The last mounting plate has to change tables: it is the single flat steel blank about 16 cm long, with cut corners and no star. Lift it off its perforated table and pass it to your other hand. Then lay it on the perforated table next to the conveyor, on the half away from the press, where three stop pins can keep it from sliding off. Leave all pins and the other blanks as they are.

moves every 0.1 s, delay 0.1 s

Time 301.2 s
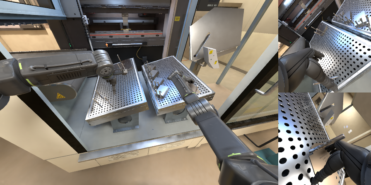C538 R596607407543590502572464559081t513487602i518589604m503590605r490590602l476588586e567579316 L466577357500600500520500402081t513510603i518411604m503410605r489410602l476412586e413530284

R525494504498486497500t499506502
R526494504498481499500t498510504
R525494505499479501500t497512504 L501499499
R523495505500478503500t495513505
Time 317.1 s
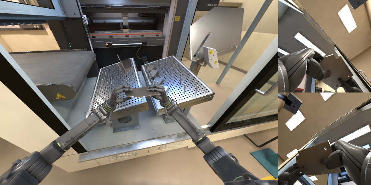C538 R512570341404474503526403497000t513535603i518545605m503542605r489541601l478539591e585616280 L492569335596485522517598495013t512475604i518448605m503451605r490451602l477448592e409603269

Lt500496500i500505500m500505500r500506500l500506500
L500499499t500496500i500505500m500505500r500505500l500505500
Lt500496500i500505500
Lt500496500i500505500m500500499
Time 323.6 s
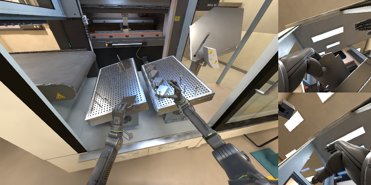C538 R535575350404474503526404497081t513490603i518588605m503590605r489591603l476588586e592611282 L481602346523496597508600503000t513467604i518457605m503459605r489461602l478461592e449634234

L504519502
L504518502
L504514502
L503510501
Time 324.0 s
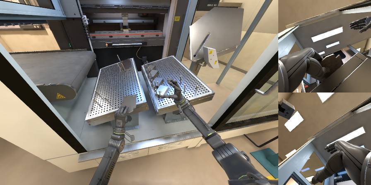C538 R536575350404474503526404497081t513490603i518588605m503590605r489591603l476588586e592611282 L483609347523495597508600503000t512468604i518458605m503460605r489461602l478462591e450633235

L501505500
hold
hold
hold
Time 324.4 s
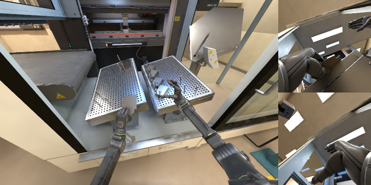C538 R535575350404474503526404497081t513490603i518588605m503590605r489591603l476588586e592611282 L483611347523495597508600503000t512468604i518458605m503460605r489461602l478462591e450633236

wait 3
R498499500
hold
R499499499
hold
hold
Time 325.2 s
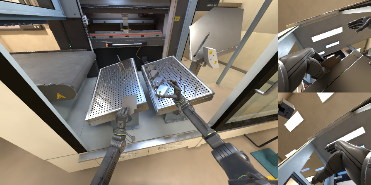C538 R535574350404474503526404497081t513490603i518588605m503590605r489591603l476588586e592611282 L483611347523495597508600503000t512468604i518458605m503460605r489461602l478462591e450633236

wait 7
Lt502466480i498518491m501507496r500501500
Lt500482493i499510496m501506497
Lt500501500i500500499m501500500r500500499
Li500499500m501500500r500499500l500499500
L500501500t500502500i500497501m500499500r500498500l500498500
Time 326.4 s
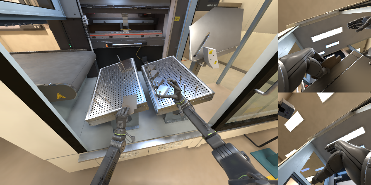C538 R535574350404474503526404497081t513490603i518588605m503590605r489591603l476588586e592611282 L483611347523495597508600503000t512469604i518456605m503458605r489460602l478462591e450633236

Lt500502500i500499500m500498500r500498500l500496500
Lt500504500i500498499m500496500r500499499
Lt500508500i500491499m500489499r500489500l499485501
Lt500512500i500483499m501481499r500479501l499483501
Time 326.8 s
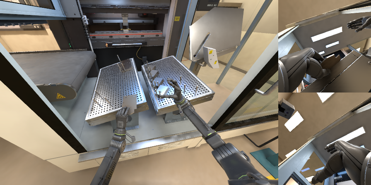C538 R535574350404474503526404497081t513490603i518588605m503590605r489591603l476588586e592611282 L483611347523496597508600503006t512472604i518453606m503454605r489458602l478458591e450633236

Lt500516500i499482499m501481500r500480501l499478500
Lt500518500i500484500m501483500r501483500l501483500
Lt500518500i500484500m500484500r501483500l500480498
L499500495t500518500i500485501m500484501r501486500l500482496
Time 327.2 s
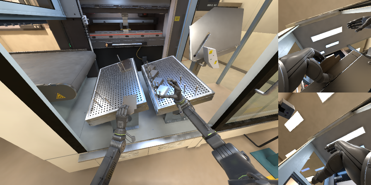C538 R535574350404474503526404497081t513490603i518588605m503590605r489591603l476588586e592611282 L483611347523496597508600503045t512490605i518432605m503432605r489434603l477433592e450633236

L501502481t501517499i500485500m500485500r500479499l500485495
L503504467i500489500m500487500r500486499l500489495
L504506458m500491499
L504505459t500502499i500496499m500495500r500496500e495502465
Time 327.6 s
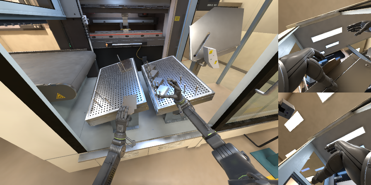C538 R535574350404474503526404497081t513490603i518588605m503590605r489591603l476588586e592611282 L484612340523496597508600502081t513509604i518414605m503414605r490413602l477414587e450634230

L502503472
Li500498499
hold
hold
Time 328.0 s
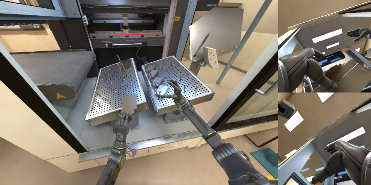C538 R535574350404474503526404497081t513490603i518588605m503590605r489591603l476588586e592611282 L485613331523496597508600502081t513510603i518412604m503411605r490410602l477413586e449635221

hold
L499500499
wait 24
R499497499 L500497499
R499491499e499492501 L500491499e500492500
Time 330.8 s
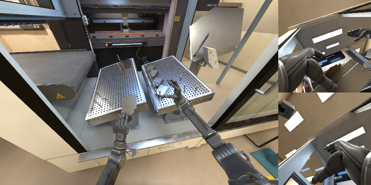C538 R535574350404474503526404497081t513490603i518588605m503590605r489591603l476588586e592611282 L485613331523496597508600503081t513510603i518411604m503411605r490410602l477413586e449635221

R499482499e499483501 L499482499e500483500
R499473499e500476501 L499474499e500476500
R499470498e500474501 L499470499e500475500
R499470498e500474501 L499471499e500475500
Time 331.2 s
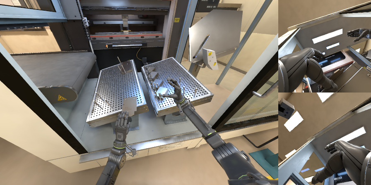C538 R535573350404474503526404497081t513490603i518588605m503590605r489591603l476588586e592610282 L485612331523496597508600502081t513510603i518411604m503411605r490410602l477413586e449635221

R499473499e500475501 L499473499e500475500
R500476499e499475501 L499476499e500475500
R500481499e498477500 L500481499e500475501
R499489498e498485500 L500488499e500483501
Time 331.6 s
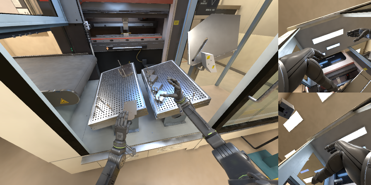C538 R535573350404474503526404497081t513490603i518588605m503590605r489591603l476588586e592611282 L485612331523496597508600502081t513510603i518411604m503411605r490410602l477413586e449636221

hold
L499499499
hold
hold
hold
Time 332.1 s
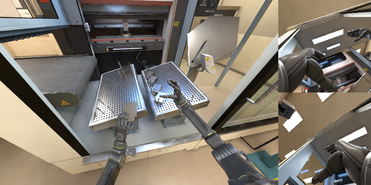C538 R535575350404474503526404497081t513490603i518588605m503590605r489591603l476588586e592611282 L485613331523496597508600503081t513510603i518411604m503411605r490410602l477413586e449635221

Lt500499501i500502501
Lt514491503i500496499m500497500r500499500
Lt540467498i502486493m500486497r499494498l499498499
Lt550442483i504474483m500477493r498486494l496494496
Lt533426466i504476482m500471487r497480489l493489491
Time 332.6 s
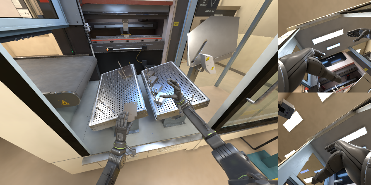C538 R535575350404474503526404497081t513490603i518588605m503590605r489591603l476588586e592611282 L485614331523496597508600503073t551483602i520398598m503397603r489404600l475410585e449635221

Lt501433462i503485487m500478487r497479486l492487488
Lt485457474r497482486l493490490
Lt484480488i501495495m501492492r498489490l496495494
Lt491492496i500496496l498498497
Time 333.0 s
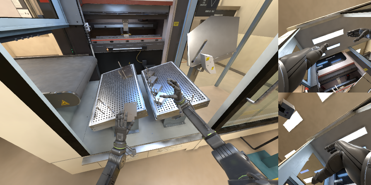C538 R535575350404474503526404497081t513490603i518588605m503590605r489591603l476588586e592611282 L485614331523496597508600503026t553417564i522382584m503375590r485380584l468400575e449635221

Lt493496499l499498497
Lr500499499
Lt497498499
hold
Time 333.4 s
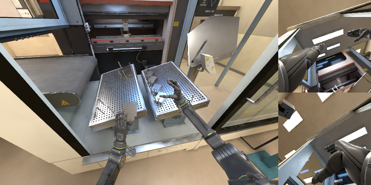C538 R535575350404474503526404497081t513490603i518588605m503590605r489591603l476588586e592611282 L485613331523496597508600503025t547413563i522379581m504372586r485378582l467400575e449635221

Ll500497496
Lt501500500
hold
Ll499498497
hold
hold
Lt499500500
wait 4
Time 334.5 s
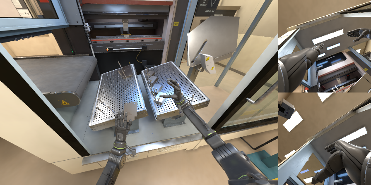C538 R535575350404474503526404497081t513490603i518588605m503590605r489591603l476588586e592611282 L485613331523496597508600503025t547413562i522379581m504372586r485378582l467398574e449635221

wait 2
L497505496496504501500
L495511492493508502500
L493516489489512503500
L492519487487514504500
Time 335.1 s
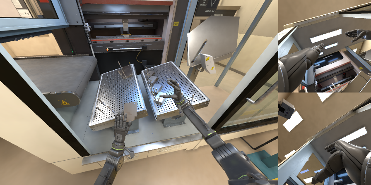C538 R535575350404474503526404497081t513490603i518588605m503590605r489591603l476588586e592611282 L485616330529502596506600497025t547413562i522379581m504372586r485378582l467398574e445634220

L493520487485515504500
L493521486484515504500l500501500
L493520487483514504500
L494519487482513505500
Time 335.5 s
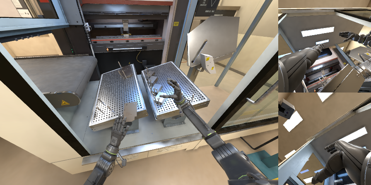C538 R535575350404474503526404497081t513490603i518588605m503590605r489591603l476588586e592611282 L483624325545521587499597477025t547413562i522379581m504372586r485378582l467399575e431632217

L494519487482512505500l500497496
L495518488481511505500
R500499499 L496518488481510505500
L497517488480508506500
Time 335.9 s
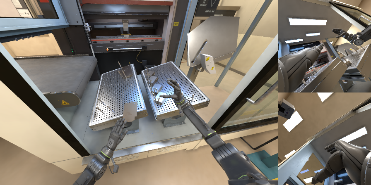C538 R535575350404474503526404497081t513490603i518588605m503590605r489591603l476588586e592611282 L482632320555542572489589456025t547413562i522379581m504372586r485378582l467399575e418628216

L498515488480506506500l499498497
L499514489479504507500
L501512489479502507500
L502510490479500508500
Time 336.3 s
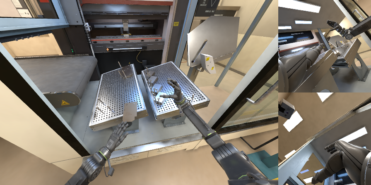C538 R535574350404474503526404497081t513490603i518588605m503590605r489591603l476588586e592611282 L481639316556563554479574436025t547413562i522379581m504372586r485378582l467399574e410623217

L503508491480497508500
L504506493481495509500
L503504497484494508500
L501502503487494507500
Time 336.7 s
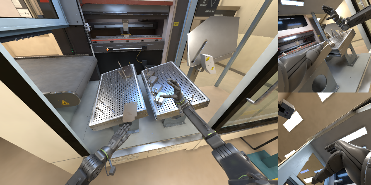C538 R535574350404474503526404497081t513490603i518588605m503590605r489591603l476588586e592611282 L482642313546581537475551418025t547413562i522379581m504372586r485378582l467399574e415626216

L498500511492496505500
L495498518
L493497523
R499499499 L492497524
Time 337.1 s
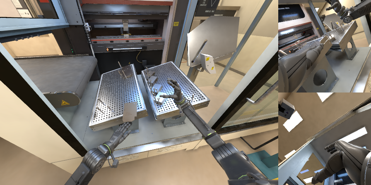C538 R535574350404474503526404497081t513490603i518588605m503590605r489591603l476588586e592611282 L481643317541585532476544413025t547413562i522379581m504372586r485378582l467398574e418628220

L491497524m499499499
L490497523
L488497523
L488498524m498498498l500501500
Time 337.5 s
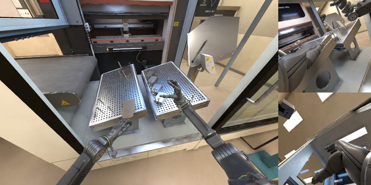C538 R535574350404474503526404497081t513490603i518588605m503590605r489591603l476588586e592611282 L477642327541585532476544414024t547413562i522379581m504372587r485378582l467398574e416626230

L489500524500499500500
L490501524m498498498
L491500523499497499500l499497496
L491500524499496499500m499500499
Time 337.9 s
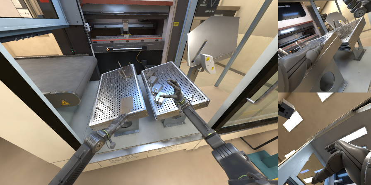C538 R535574350404474503526404497081t513490603i518588605m503590605r489591603l476588586e592611282 L474642336541585533477544413026t547413562i522379581m504370585r485378582l467400576e414625237

L492499524499496499500m499501501l499496495
L492499522499496500500m499501500
L494499517m499501501l500498497
L496499512499498500500l500501500
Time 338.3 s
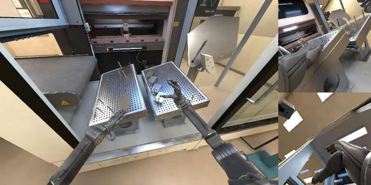C538 R535574350404474503526404497081t513490603i518588605m503590605r489591603l476588586e592611282 L471642343540585534481544412026t547413562i522379581m504369583r486378582l467398573e416624241

Lm499501501
L499500502r500500499l500498497
L499500500m500502502
hold
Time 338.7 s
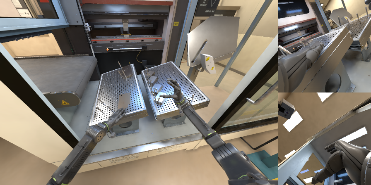C538 R535574350404474503526404497081t513490603i518588605m503590605r489591603l476588586e592611282 L470641345540585534483543412026t547413562i522379581m503369583r485378582l467400575e416624243

Lr499501500l499498497
Lm500503503
Lm500503504
Lr499500501
Lm500503504
L500500499499500500500
Lm500503504r499501501
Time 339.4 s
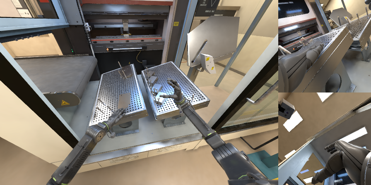C538 R535574350404474503526404497081t513490603i518588605m503590605r489591603l476588586e592611282 L470641346540585534483543412026t547413562i522379581m504370584r485378582l467399574e416624243

hold
Lm500504505
Lr499500500
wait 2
Lr500500501
Lm499504505
hold
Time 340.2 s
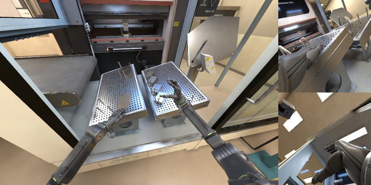C538 R535574350404474503526404497081t513490603i518588605m503590605r489591603l476588586e592611282 L470641346540585534483543412025t547413562i522379581m504370585r485378582l467398574e416624243

Lr500500499l500501500
Lm499507507r499500500
hold
Ll500497496
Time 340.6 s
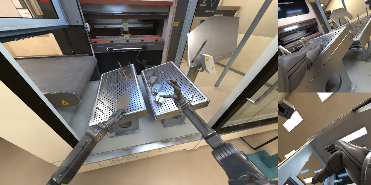C538 R535574350404474503526404497081t513490603i518588605m503590605r489591603l476588586e592611282 L470641346540585534483544412025t547413562i522379581m504371586r485378582l467401576e416624243

Lm499504503r500499499
hold
hold
Lm500505505l499498497
Lm500505505
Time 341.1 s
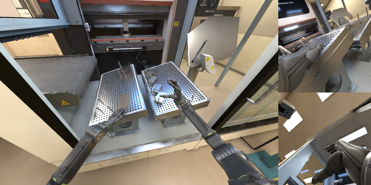C538 R535574350404474503526404497081t513490603i518588605m503590605r489591603l476588586e592611282 L470641346540585534483544412025t547413562i522379581m504371585r485377581l467399574e416624243

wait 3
Lm499504504
hold
Lr500501500
Lm499505506
Lr500500499
Lm499504505r500501500
Lm499504506
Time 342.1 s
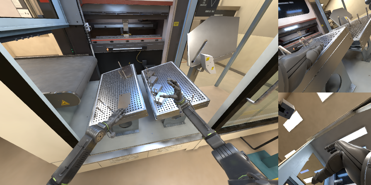C538 R535574350404474503526404497081t513490603i518588605m503590605r489591603l476588586e592611282 L470641346540585534483544412025t547413562i522379581m504371585r485378581l467399574e416624243

Lm499504505r500500501
Lr500501502
Lm499503504r500500501
hold
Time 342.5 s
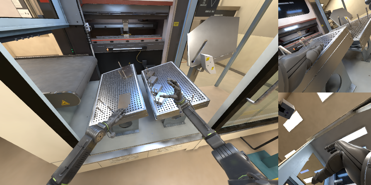C538 R535574350404474503526404497081t513490603i518588605m503590605r489591603l476588586e592611282 L470641346540585534483544412025t547413562i522379581m504371586r485379582l467398574e416624243

Lm499503503l500501500
hold
hold
Lm499504504l499497496
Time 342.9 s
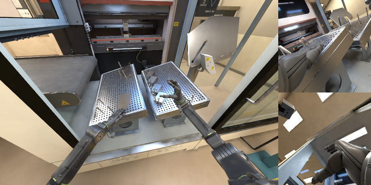C538 R535574350404474503526404497081t513490603i518588605m503590605r489591603l476588586e592611282 L470641346540585534483544412025t547413562i522379581m504371585r485378582l467400576e416624243

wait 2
Lm499504505
hold
Ll500498497
Lm499503503
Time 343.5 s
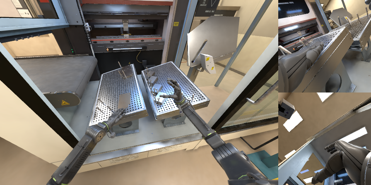C538 R535574350404474503526404497081t513490603i518588605m503590605r489591603l476588586e592611282 L470641346540585534483544412025t547413562i522379581m504371586r485378582l467399574e416624243

Lm499503504r500500499
Lm499503503
L501499500m499504504
L506490499498498501500
L514479500497496502500m499505504r500500501
L525473507496492504500
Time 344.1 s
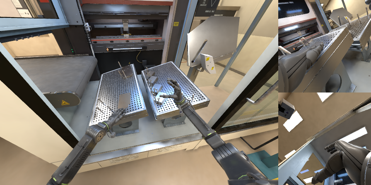C538 R535574350404474503526404497081t513490603i518588605m503590605r489591603l476588586e592611282 L471640346539585534483543411025t547413562i522379581m503372587r485378581l467399574e417624243

L532473515496488506500m501498498
L536477522495486507500m501496497e546499537
L537481525495485507500m501496497e538489543
L536486526495486507500e530482546
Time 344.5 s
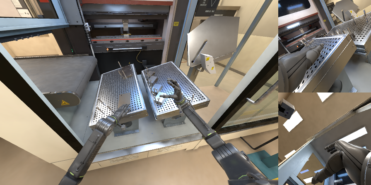C538 R535574350404474503526404497081t513490603i518588605m503590605r489591603l476588586e592611282 L480632350530589533492537407024t547413562i522379581m503373587r485378582l467398574e431626252

L534492525496486507500e528479544
L530502521497489506500e528482533
L522510517498490504500m500500499l500501500e527488521
L504513510497490502500
